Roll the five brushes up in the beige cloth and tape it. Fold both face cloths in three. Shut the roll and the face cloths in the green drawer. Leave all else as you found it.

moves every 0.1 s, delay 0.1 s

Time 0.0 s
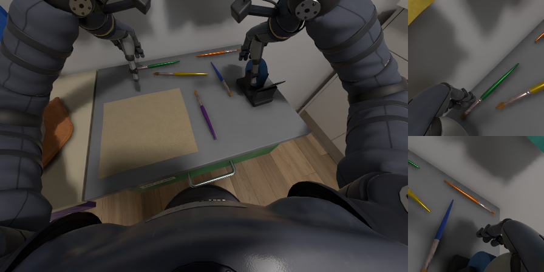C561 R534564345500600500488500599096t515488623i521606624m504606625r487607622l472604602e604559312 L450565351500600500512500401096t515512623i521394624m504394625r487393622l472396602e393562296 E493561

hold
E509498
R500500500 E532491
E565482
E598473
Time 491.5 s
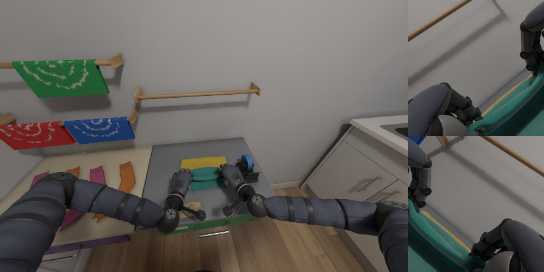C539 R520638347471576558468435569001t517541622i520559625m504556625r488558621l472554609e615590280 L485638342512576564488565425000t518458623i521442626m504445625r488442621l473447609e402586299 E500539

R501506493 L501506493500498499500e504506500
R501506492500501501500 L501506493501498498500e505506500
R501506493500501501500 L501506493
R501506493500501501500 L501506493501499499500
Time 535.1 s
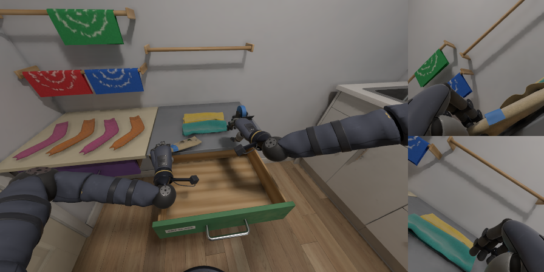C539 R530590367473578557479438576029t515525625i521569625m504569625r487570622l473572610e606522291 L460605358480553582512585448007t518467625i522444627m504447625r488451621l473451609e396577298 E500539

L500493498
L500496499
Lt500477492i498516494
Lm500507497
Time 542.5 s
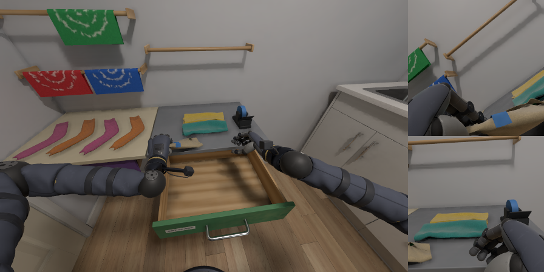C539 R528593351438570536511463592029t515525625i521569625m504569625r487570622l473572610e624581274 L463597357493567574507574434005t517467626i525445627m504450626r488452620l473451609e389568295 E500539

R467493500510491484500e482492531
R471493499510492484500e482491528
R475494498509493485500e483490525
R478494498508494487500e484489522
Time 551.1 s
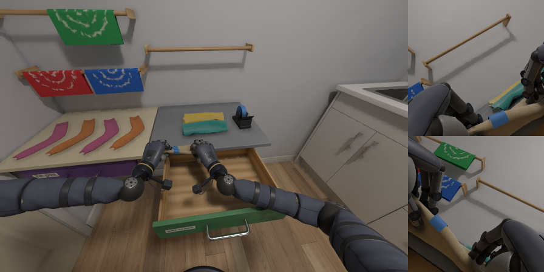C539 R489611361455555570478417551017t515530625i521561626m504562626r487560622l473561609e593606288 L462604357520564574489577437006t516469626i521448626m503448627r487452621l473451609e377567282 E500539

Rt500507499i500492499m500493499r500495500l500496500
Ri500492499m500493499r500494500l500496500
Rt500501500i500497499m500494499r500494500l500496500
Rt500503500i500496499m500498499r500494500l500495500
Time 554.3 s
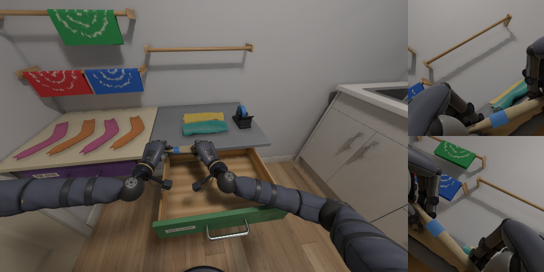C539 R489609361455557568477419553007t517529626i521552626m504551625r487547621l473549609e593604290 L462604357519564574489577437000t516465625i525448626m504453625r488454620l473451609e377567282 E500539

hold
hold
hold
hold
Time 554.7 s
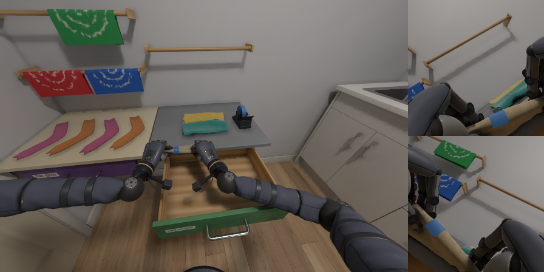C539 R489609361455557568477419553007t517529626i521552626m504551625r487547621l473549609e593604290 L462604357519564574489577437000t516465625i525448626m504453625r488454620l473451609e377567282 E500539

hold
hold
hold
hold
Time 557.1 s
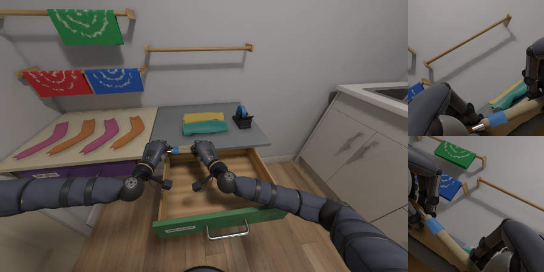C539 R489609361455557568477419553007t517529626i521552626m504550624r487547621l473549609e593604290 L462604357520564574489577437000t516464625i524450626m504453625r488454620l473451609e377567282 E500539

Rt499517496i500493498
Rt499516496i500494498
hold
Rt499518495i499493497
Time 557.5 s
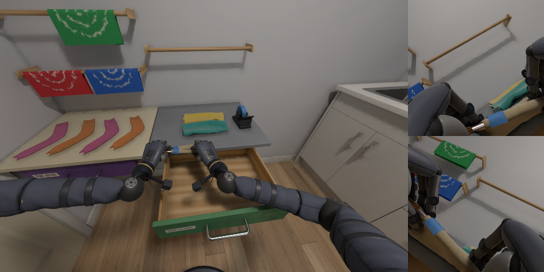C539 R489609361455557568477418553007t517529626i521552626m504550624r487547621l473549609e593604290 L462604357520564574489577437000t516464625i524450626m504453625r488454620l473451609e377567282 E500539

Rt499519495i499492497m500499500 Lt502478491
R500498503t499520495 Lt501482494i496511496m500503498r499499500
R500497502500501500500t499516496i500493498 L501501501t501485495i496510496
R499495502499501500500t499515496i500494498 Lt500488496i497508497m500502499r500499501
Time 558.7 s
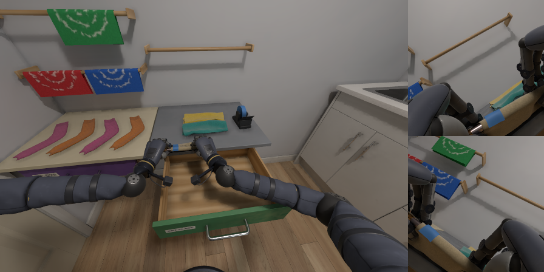C539 R488606366456559568477420555006t515530626i520551626m504551624r487547621l473549609e592601293 L462605362520563575489578438000t516466626i522449626m504453625r488452621l473451609e378568283 E500539

R499500509e498494506 L499502509501500500500
R499500508e499494505 L499502508501500500500
R499499507e498497503 L499502507
R499500504e499499501
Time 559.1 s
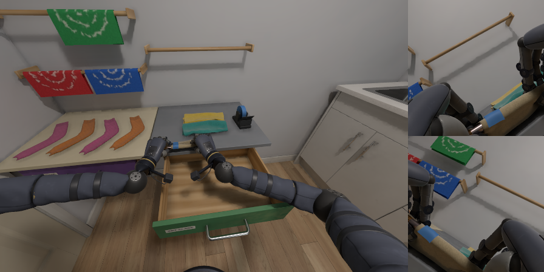C539 R488606369456559568477420555006t515530626i520551626m504551624r487547621l473549609e591600294 L461606365520562576490579439002t516466626i522449626m504451626r488452621l473451609e379569284 E500539

Re500499501 L500501502
hold
hold
hold
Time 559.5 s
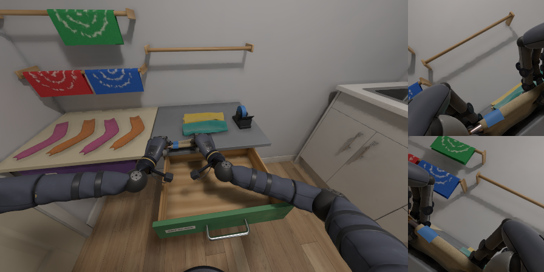C539 R488606369456559568477420555005t514531626i520551626m504551624r487547621l473549609e590600295 L461606366520562576490579439001t516466626i522449626m504451626r488452621l473451609e379569284 E500539

hold
hold
hold
hold
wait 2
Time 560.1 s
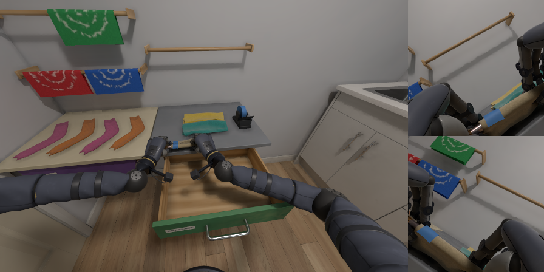C539 R488606369456559568477420555005t514531626i520551626m504551624r487547621l473549609e591600295 L461606366520562576490579439001t516466626i522449626m504451626r488452621l473451609e379569284 E500539

hold
hold
L500500501t499493498i499503499m500499499r500496501l499497501
Lt499502499i500492501m500489500r499489501l498487501
L500499502t499511499i499481500m500476502r500479501l499480501
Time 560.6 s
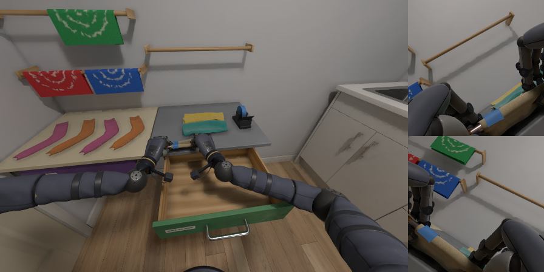C539 R488606369456559568477420555005t515531626i520551626m504551624r487547621l473549609e591600295 L461606366520562576490579439003t516466625i522448626m504448625r487448622l472447610e379569284 E500539

L501498503t499513499i499484499m500482500r500484500l500479500
L501497502499500500500t500512499i499483498m500489499r501492499l501488499
L500497502t500507499i500491499m500496498r500493499l501494499
L500497502t500504499i500496500l501497499
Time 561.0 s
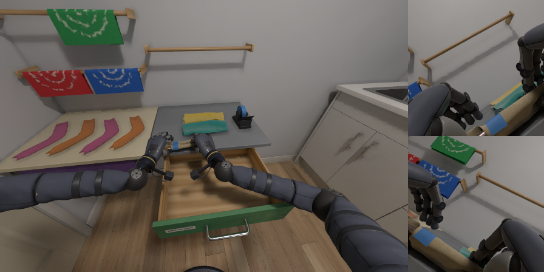C539 R488606369456559568477420555004t514532625i520551626m504551624r487547621l473549609e590600295 L462605367520563575490578438038t515481624i521428625m504429625r488431622l472427610e379568284 E500539

L500497502
L501497502499500500500
Lt500499500
L500498502t500498500
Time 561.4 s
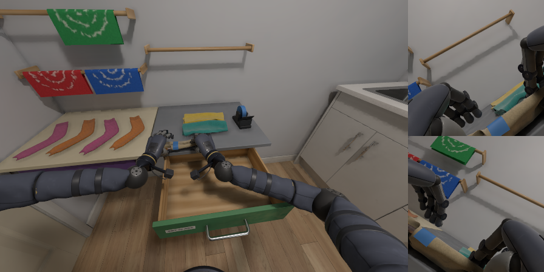C539 R488606369456559568477420555004t514532625i520551626m504551624r487547621l473549609e590600295 L462604368520563575490577437041t515483624i521427626m504427625r487427621l473425609e379567285 E500539

L500498502499500501500t500497501
L500497502t500496501e501493503
hold
Lt500496500
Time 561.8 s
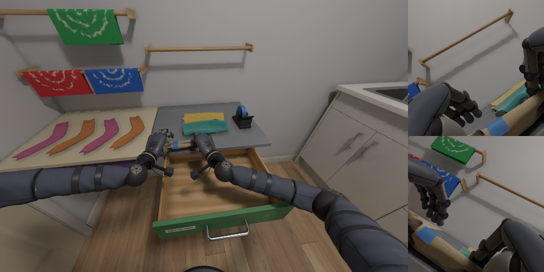C539 R488606369456559568477420555004t515531626i520551626m504551624r487547621l473549609e590600295 L462603368519564574489577437038t515481625i521427626m504427625r487427621l473425609e380566286 E500539

L501500500
hold
Lt500497500
hold
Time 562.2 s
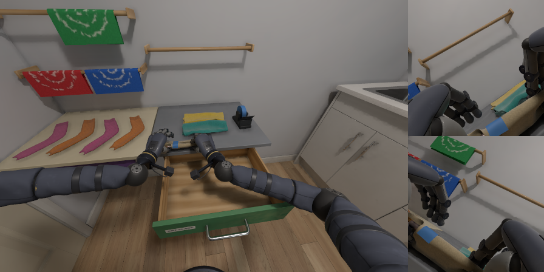C539 R488606369456559568477420555004t515531626i520551626m504551624r487547621l473549609e591600295 L462603368519564574489577437037t515479625i521427626m504427625r487427621l473425609e380566286 E500539

hold
L500499498
L499499496t501499499
L498500493499500500500
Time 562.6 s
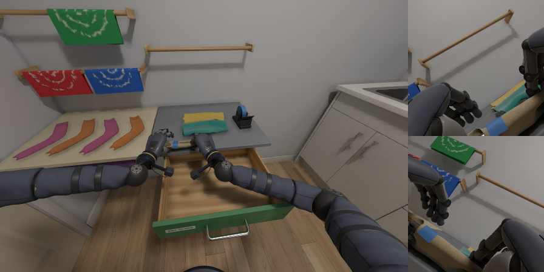C539 R488606369456559568477420555004t515531626i520551626m504551624r487547621l473549609e590600295 L462603368519564574489577437036t515478625i521427626m504427625r487427621l473425609e379566285 E500539

L498500490
L498500489499500500500
L498500488498500500500
L497500488
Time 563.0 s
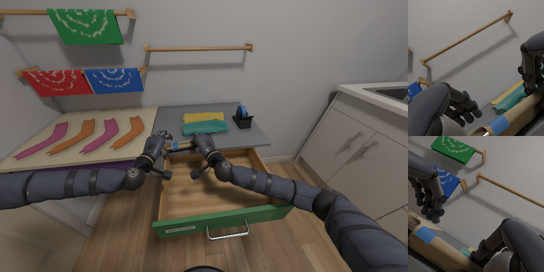C539 R488606369456559567477420555004t515532625i520550626m504551624r487547621l473549609e591600295 L461603363519566573489575435035t515478624i521427626m504427625r487427621l473425609e377565283 E500539

L497499488499500500500
L498498487498500500500t500501501
L497496487497500501500
L497493487497500501500
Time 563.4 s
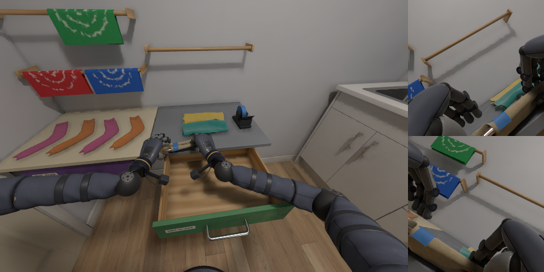C539 R488606369456559568477420555004t514532625i520550625m504551624r487547621l473549609e591600295 L460602357519568571489573433036t515479625i521427626m504427625r487427621l473425609e375565279 E500539

L497492487496500501500
L496492487495500501500e493489491
L496491487495500501500e495488492
L497493489496500500500
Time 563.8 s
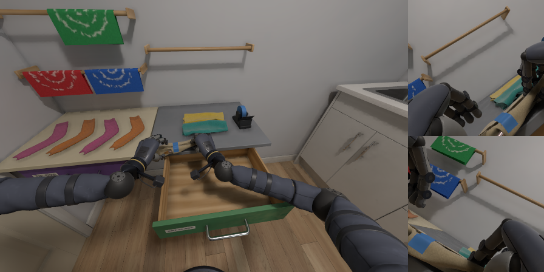C539 R488606369456559568477420555004t514532625i520550625m504551624r487547621l473549609e591600295 L458599352518572567488569429036t515479625i521427626m504427625r487427621l473425609e372561275 E500539

L498495492497500500500
L498497495
hold
Ri500497499
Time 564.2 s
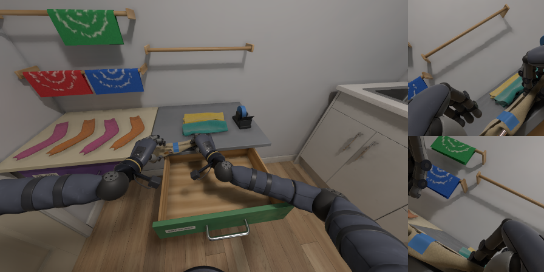C539 R488606369456559568477420555004t514532625i520550625m504551624r487547621l473549609e591600295 L457598349518574565488567427036t515479625i521427626m504427625r487427621l473425609e371560273 E500539

hold
hold
hold
hold
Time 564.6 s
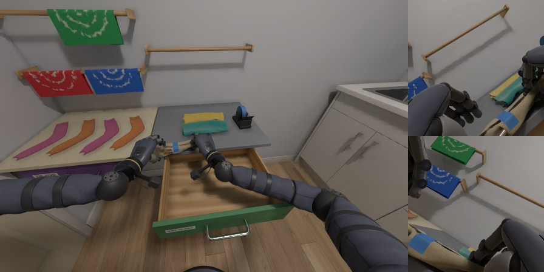C539 R488606369456559568477420555003t514532625i521550625m504551624r487547621l473549609e591600295 L457598349518574565488567427036t515479625i521427626m504427625r487427621l473425609e371560273 E500539

hold
hold
hold
hold
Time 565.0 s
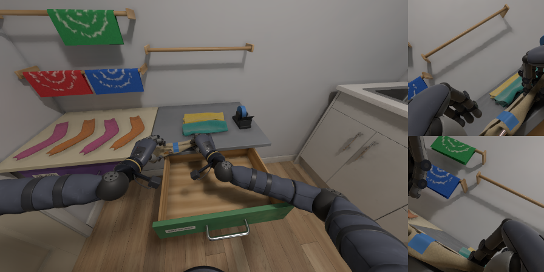C539 R488606369456559568477420555003t514532625i521550625m504551624r487547621l473549609e591600295 L457598349518574565488567427036t515479625i521427626m504427625r487427621l473425609e371560274 E500539

hold
hold
hold
hold
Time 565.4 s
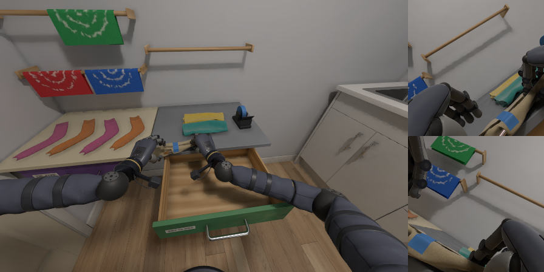C539 R488606369456559568477420555003t514532625i521550626m504551624r487547621l473549609e591600295 L457598349518574565488567427036t515479625i521427626m504427625r487427621l473425609e371560274 E500539

hold
hold
hold
hold
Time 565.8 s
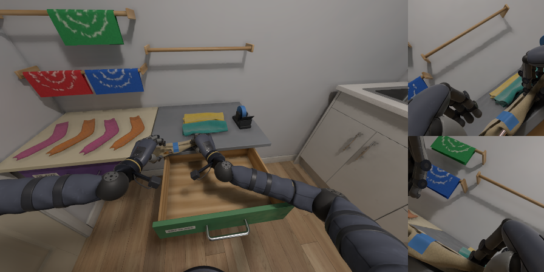C539 R488606369456559568477420555003t514532625i521550626m504551624r487547621l473549609e591600295 L457598349518574565488567427036t515479625i521427626m504427625r487427621l473425609e371560274 E500539

hold
hold
hold
hold
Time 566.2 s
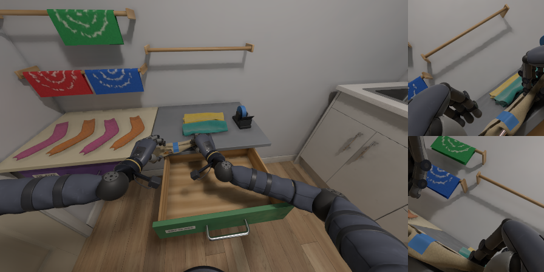C539 R488606369456559568477420555003t514532625i521550626m504551624r487547621l473549609e591600295 L457598349518574565488567427036t515479625i521427626m504427625r487427621l473425609e371560274 E500539

hold
hold
hold
hold
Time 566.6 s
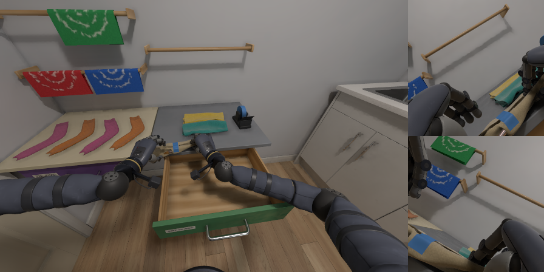C539 R488606369456559568477420555003t514533625i521550626m504551624r487547621l473549609e591600295 L457598349518574565488567427036t515479625i521427626m504427625r487427621l473425609e371560274 E500539

hold
hold
hold
hold
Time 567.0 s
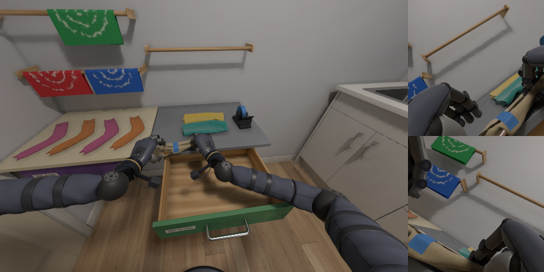C539 R488606369456559568477420555003t514533625i521550626m504551624r487547621l473549609e591600295 L457598349518574565488567427036t515479625i521427626m504427625r487427621l473425609e371560274 E500539

hold
hold
hold
hold
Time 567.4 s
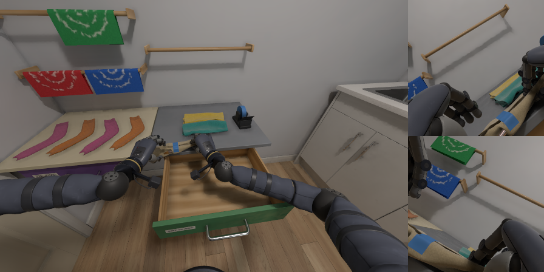C539 R488606369456559568477420555003t514533625i521550626m504551624r487547621l473549609e591600295 L457598349518574565488567427036t515479625i521427626m504427625r487427621l473425609e371560274 E500539

hold
hold
hold
hold
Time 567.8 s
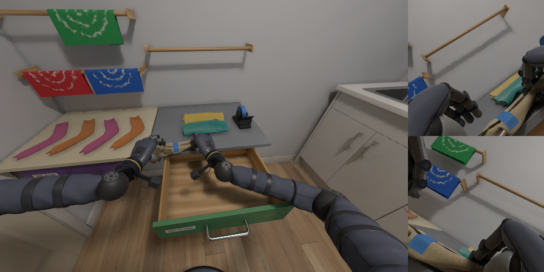C539 R488606369456559568477420555003t514533625i521550626m504551624r487547621l473549609e591600295 L457598349518574565488567427036t515479625i521427626m504427625r487427621l473425609e371560274 E500539

hold
hold
hold
hold
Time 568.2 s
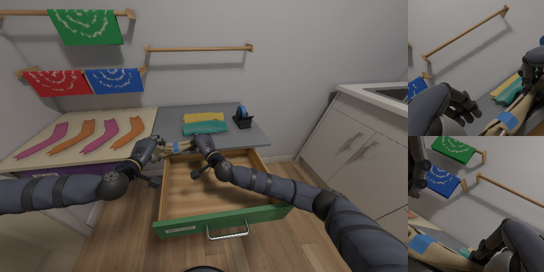C539 R488606369456559568477420555003t514533625i521550626m504551624r487547621l473549609e591600295 L457598349518574565488567427036t515479625i521427626m504427625r487427621l473425609e371560274 E500539

hold
hold
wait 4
L498502500501500500500
L495506499503500500500
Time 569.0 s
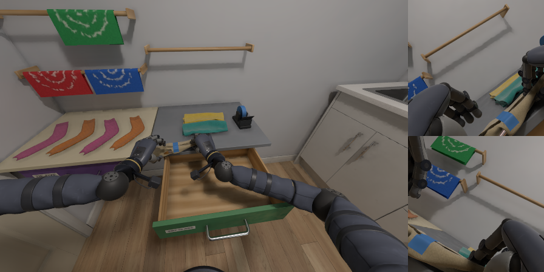C539 R488606369456559568477420555003t514533625i521550626m504551624r487547621l473549609e590600295 L457598349518574565488567427036t515479625i521427626m504427625r487427621l473425609e371560273 E500539

L491510498505500499500
L489512498506500499500
L489513499506500499500
L490513500506500499500
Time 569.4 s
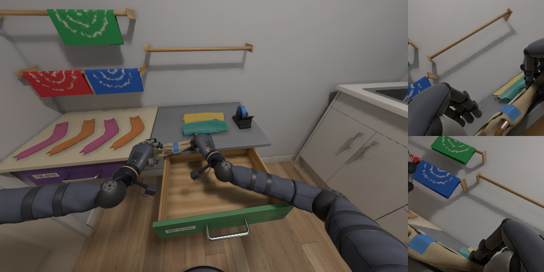C539 R488606369456559568477420555003t514533625i521550626m504551624r487547621l473549609e591600295 L453603349519568571489573433036t515479625i521427626m504427625r487427621l473425609e369564269 E500539

L491513500506500499500
L494512500505500499500
L497512501505500499500
L498512502505500499500
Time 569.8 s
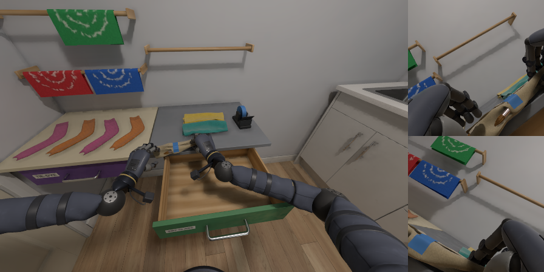C539 R488606369456559568477420555003t514533625i521550626m504551624r487547621l473549609e591600295 L450608349520562576490579439036t515479625i521427626m504427625r487427621l473425609e369567268 E500539

L499512502504500499500
L499511503503500500500
L500507505502500500500e504503507
L501503507e503500507
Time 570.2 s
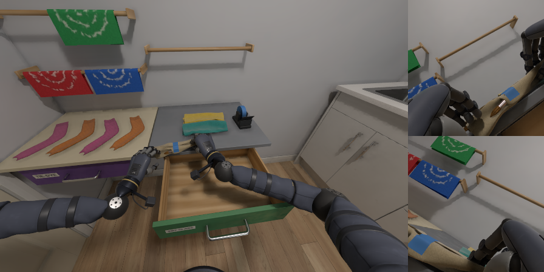C539 R488606369456559568477420555003t514533625i521550626m504551624r487547621l473549609e591600295 L450612351520558579490582443036t515479625i521427626m504427625r487427621l473425609e371570270 E500539

L501501508e503500506
L500501508
L500501506
L501500505
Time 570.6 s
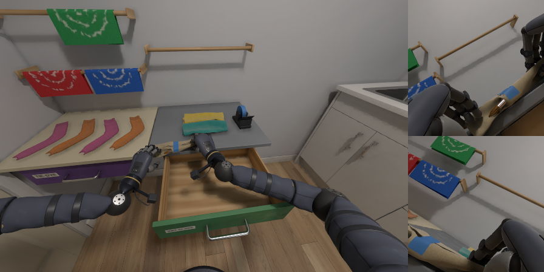C539 R488606369456559568477420555003t514533625i521550626m504551624r487547621l473549609e591600295 L450613354520558579490582443036t515479625i521427626m504427625r487427621l473425609e372570272 E500539

hold
hold
hold
Lt500494500i500506500m500504501r500505500l500505500
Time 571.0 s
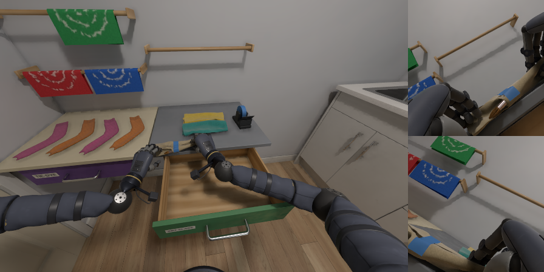C539 R488606369456559568477420555003t514533625i521550626m504551624r487547621l473549609e591600295 L450613355520558579490582443036t515479625i521427626m504427625r487427621l473425609e372570272 E500539

hold
Lt500494500i500506500m500505500r500505500l500505500
Lt500494500i500506500m500506500r500505500l500505500
Lt499495500i500506500m500506500r500505500l500505500
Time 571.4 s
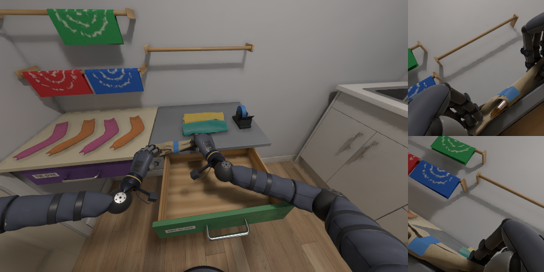C539 R488606369456559568477420555003t514533625i521550626m504551624r487547621l473549609e591600295 L450613355520558579490582443022t516471625i521435626m504433626r487433621l473431609e372570272 E500539

Lt499495500i500506500m500506500r500505500l500505500
Lt500495500i500506500m500506500r500505500l500505500
Lt500494500i500506500m500506500r500505500l500505500
Lt500494500i500506500m500506500r500505500l500505500
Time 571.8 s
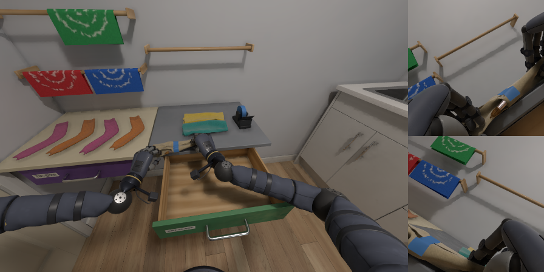C539 R488606369456559568477420555003t514533625i521550626m504551624r487547621l473549609e591600295 L450613355520558579490582443008t515465625i521443626m504441626r487440622l472438609e372570272 E500539

Lt500494499i500507499m500506499r500505500l500505500
Lt500494499i500507499m500507499r500505500l500505500
Lt500494500i500506499m501507499r500505500l500505500
L499501500500500500500i500506499m501502499r500505500l500505500
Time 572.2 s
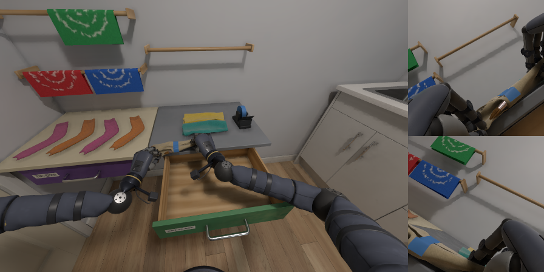C539 R488606369456559568477420555003t514533625i521550626m504551624r487547621l473549609e590600295 L450612355520557579490582443000t515461625i521448626m503444627r487445622l472443609e372570272 E500539

L499502500t500493499r500505500l500505500
Lt500494498i500504499m500505498r500506500l500505500
Lt501491496i499504498m500506498r500502499
Lt502490496m500506498r501503499
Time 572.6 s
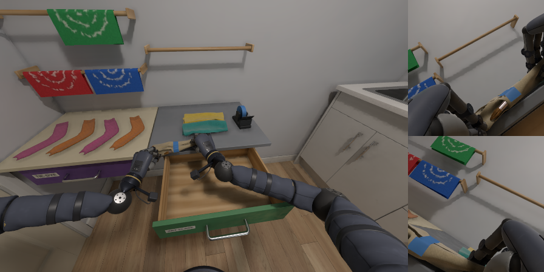C539 R488606369456559568477420555003t514533625i521550626m504551624r487547621l473549609e590600295 L450612355520557580490582444000t514459625i521450625m504447626r487449623l472450609e372570272 E500539

Li499505498r501504498
Lr501503499
hold
hold
hold
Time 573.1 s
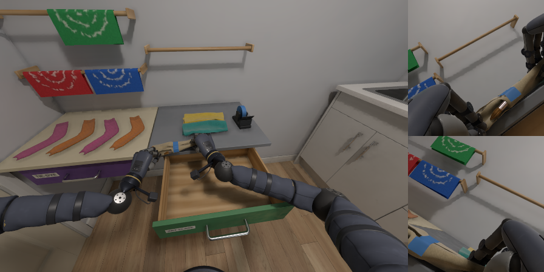C539 R488606369456559568477420555003t514533625i521550626m504551624r487547621l473549609e590600295 L450612355520557580490582444000t514458624i521450625m504447626r487449622l472451609e372570272 E500539

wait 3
L500499501
L500496501498500500500
L500492502498500500500
L500489501498500500500t502490497
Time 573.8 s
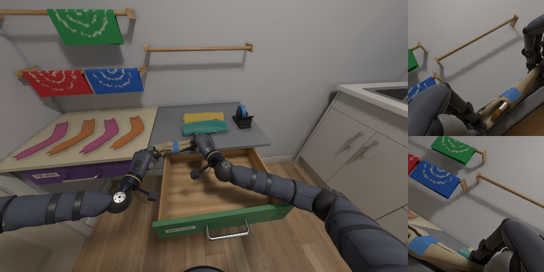C539 R488606369456559568477420555003t514533625i521550626m504551624r487547621l473549609e591600295 L450611355520559579490581442000t514458625i521450625m504447626r488452621l472451609e371569271 E500539

L500488501498500500500i500506498
L500488501498500500500
L500490503498500500500i499506498
L500492505498500501500
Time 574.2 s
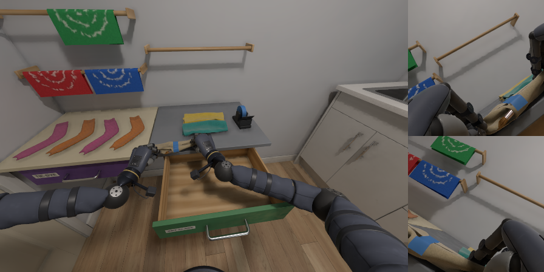C539 R488606369456559568477420555003t514533625i521550626m504551624r487547621l473549609e591600295 L450606355520561577490579440000t514458625i522450625m504447626r488452621l472451609e370566270 E500539

L500495508
L499496510499500500500
L498498511498500500500
L498498511e501493505
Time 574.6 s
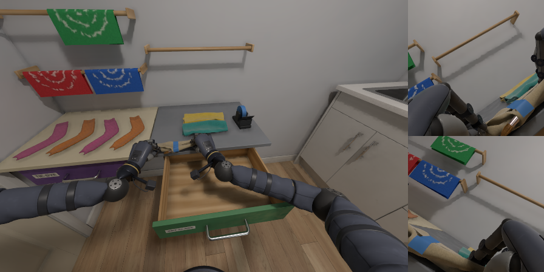C539 R488606369456559568477420555003t514533625i521550626m504551624r487547621l473549609e591600295 L449604359520563575490578438000t514458625i521451625m504447626r488452621l472451609e371565272 E500539

L499497509499500500500e502495505
L499498507
hold
hold
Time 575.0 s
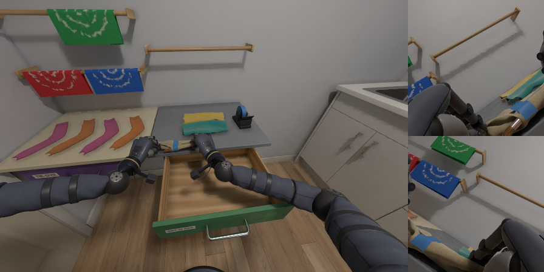C539 R488606369456559568477420555003t515533625i521551626m504551624r487547621l473549609e590600295 L449604363520564574489577437000t514458625i521451625m504447626r488452621l472451609e371564273 E500539

hold
hold
hold
hold
